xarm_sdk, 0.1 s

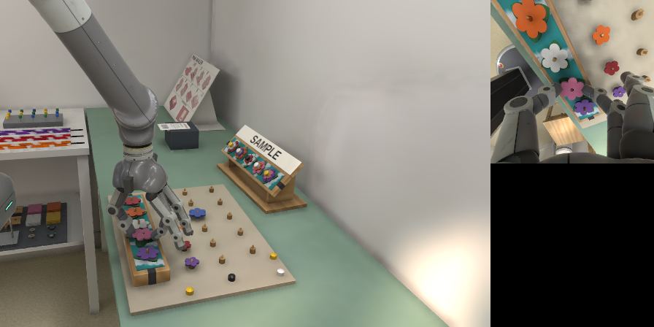R 426 124 70, 3 -1 -100, 96 -28 4, 36, tips 0 -31 175, 30 95 176, 0 28 178, -30 95 176. Base. Camera 512 -727 585, 14 92 -38, 99 -13 7
arm.set_servo_cartesian([426.4, 124.2, 70.2, 177.9, 0.1, 73.5])
arm.set_gripper_position(199)
arm.move_thumb(0.0, -31.0, 175.5)
arm.move_index(30.3, 95.0, 176.3)
arm.move_middle(0.0, 27.9, 177.5)
arm.move_ring(-30.3, 95.0, 176.0)
base.move(0.0, 0.0, 0.0)

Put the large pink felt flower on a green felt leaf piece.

arm.set_servo_cartesian([426.4, 124.4, 68.2, 177.9, 0.0, 73.5])
arm.set_gripper_position(209)
arm.move_thumb(0.0, -33.1, 175.5)
arm.move_index(30.3, 95.2, 176.2)
arm.move_middle(0.0, 29.4, 177.6)
arm.move_ring(-30.3, 95.6, 175.9)
